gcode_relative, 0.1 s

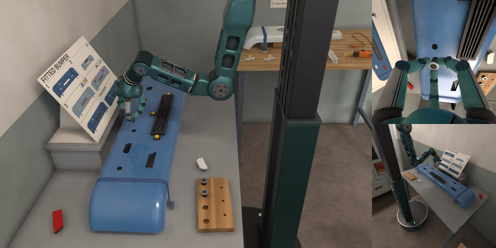R 473 -26 196, 9 -1 -100, -87 49 -8, 17, tips 0 -17 152, 13 7 152, -16 9 152. Base. Camera 168 988 845, 8 -82 -56, -100 -6 -6

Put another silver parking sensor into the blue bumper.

G91 G1 X2.0 Y-4.1 Z-5.1 A-0.1 B1.4 C0.5 S2.2
M100 (index) 1.0 1.0 0.5
M100 (middle) -1.0 0.5 0.5
